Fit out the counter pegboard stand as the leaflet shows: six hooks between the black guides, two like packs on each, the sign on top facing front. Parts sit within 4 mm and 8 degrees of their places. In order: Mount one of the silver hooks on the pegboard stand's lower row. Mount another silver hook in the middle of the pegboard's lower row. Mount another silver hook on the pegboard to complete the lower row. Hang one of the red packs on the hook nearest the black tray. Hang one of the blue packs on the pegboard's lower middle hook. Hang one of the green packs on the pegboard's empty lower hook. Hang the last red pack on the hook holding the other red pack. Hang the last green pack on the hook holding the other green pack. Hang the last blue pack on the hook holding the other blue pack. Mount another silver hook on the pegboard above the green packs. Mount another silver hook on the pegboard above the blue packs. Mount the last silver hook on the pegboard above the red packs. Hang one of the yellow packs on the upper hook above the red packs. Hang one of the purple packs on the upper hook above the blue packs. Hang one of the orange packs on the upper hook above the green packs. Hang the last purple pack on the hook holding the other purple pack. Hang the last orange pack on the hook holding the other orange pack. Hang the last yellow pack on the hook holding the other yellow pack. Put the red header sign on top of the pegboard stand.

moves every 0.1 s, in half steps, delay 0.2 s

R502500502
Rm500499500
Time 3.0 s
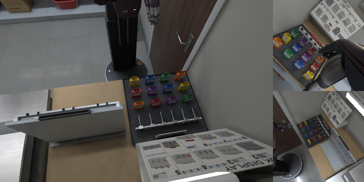C563 R524626417500600500532500405081t513490603i518589604m503590605r489590602l476588586e449572439

Ri498500500m500484499r500491501l500498501
Ri496500500m500463488r500464495l502480506
Ri496500500m501452468r502446473l505455497
Ri497500500m502463463r502455456l506448474
Rm502483472l504466460
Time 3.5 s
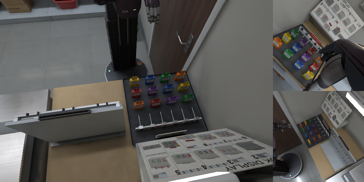C563 R524626417500600500532500405069t513490603i514589604m504554594r489555597l478567591e449572439

Rr501496480l502488467
Rm500499494l500499487
Rm500500496r500501496l500500496
Rr500501496l500501498 B504500499
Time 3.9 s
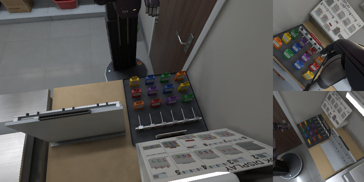C563 R524626417500600500532500405061t513489603i513589604m505537566r492533559l482532553e449572439

Rl500501498 B513499496
Rr500500499 B526497493
B538495489
B549494486
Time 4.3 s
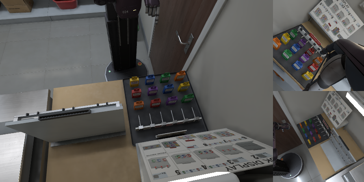C563 R524625413501600500531500405061t513489603i513589604m505537563r492534555l482533550e449572435

B556494484
B561493483
B561493483
B560493483
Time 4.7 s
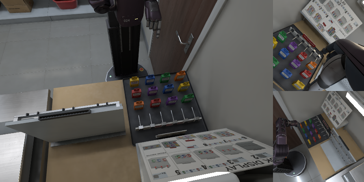C563 R525626387500600500526500404061t513489603i513589604m505537563r492534556l482533550e450572414

B557493484
B550494486
B540495488
B528497491
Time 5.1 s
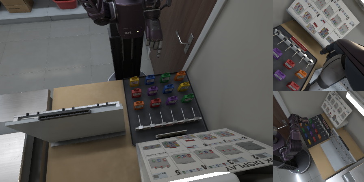C563 R523626361500600501522501402061t513489603i513589604m505537563r492534556l482533550e451572392

B516499496
hold
hold
hold
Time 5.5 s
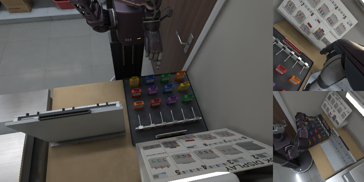C563 R523626353501600501520500402061t513489603i513589604m505537563r492534556l482533550e450572385

hold
hold
hold
hold
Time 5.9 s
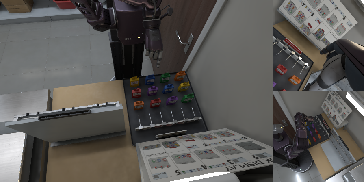C563 R523626353501600500520500402061t513489603i513589604m505537563r492534556l482533550e451572385

hold
R510508499498494502500t500508501i499492501
R521518491494486503500t500512497i500489497
R534532485493476505500t500512495i500487493
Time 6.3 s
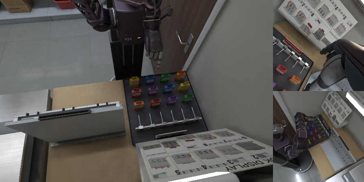C563 R523626353500600500521500402061t513490603i513589604m505537563r492534556l482533550e451572384

R543540480489468508500t500512488i500488486
R549546477487462508500t500511489i500490490
R551548476487460508500t501511492i501490494
R551550476487460508500t500503499i500498500
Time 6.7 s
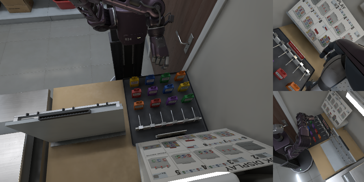C563 R530633349496600493541495409033t513508594i513569593m505537563r492534556l482533550e456575379

R551550476487460508500t500511497i501489496m500500498r500500498l501500498e536524469
R551550476487460508500t500503499i500497499m500500499r500500499l501500500e536526470
R551548476487460508500t501513496i502488496m500500498r500500498l500500499
R549550477487460508500t500498500i499503502m500500501r500500501l500500501
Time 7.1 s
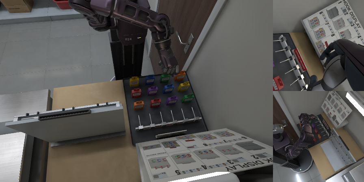C563 R540643343493598483564491424018t513518591i514560590m505537561r492534555l482533549e463581372

R549550477487460508500
R549550477487460508500i499506502
R551548474487460506500
R549548477487460506500e527554464
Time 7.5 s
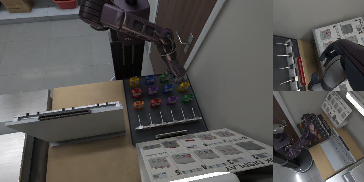C563 R548652339493596474581490442019t513517590i514561592m505537562r492534555l482533550e468586367

R549548477487460508500e527558464
R547548477487462508500
R549548475485462508500
R549550477485460506500e528562474
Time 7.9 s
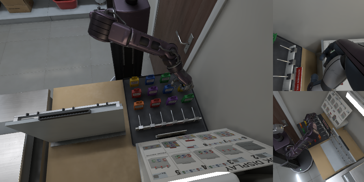C563 R559662333497593464595492470021t513516591i514562592m505537562r492534555l482533550e476599359

R549550477487460508500e526572472
R547548475487460508500e525576474
R547552475487462508500e527588476
R541570474489466506500e523606476
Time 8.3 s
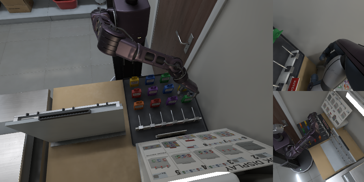C563 R569672327502589455600496497021t513516591i514562592m505537562r492534555l482533550e482612354

R534590471490474503500e521624481
R522602471494484501500e514630488
R512602474e512622498
R503584481498498500500e507596505
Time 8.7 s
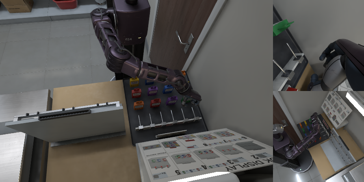C563 R576686322508587451599499515021t513516591i514562592m505537562r492534555l482533550e486628351

R503558490e505570507
R501528496e505538503
hold
hold
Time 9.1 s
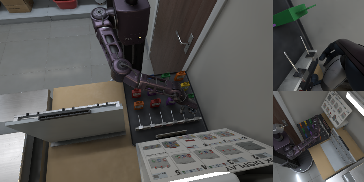C563 R577701318508587451599500517021t513516591i514562592m505537562r492534555l482533550e488649351

hold
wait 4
R501498504
hold
hold
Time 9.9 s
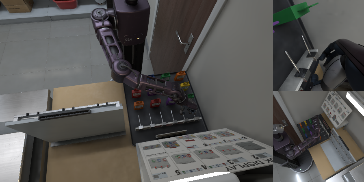C563 R577701318508587451599500516021t513516591i514562592m505537562r492534555l482533550e488649351

hold
R499510494e501516504
R498522486e503532508
R497532480500502500500e507532509
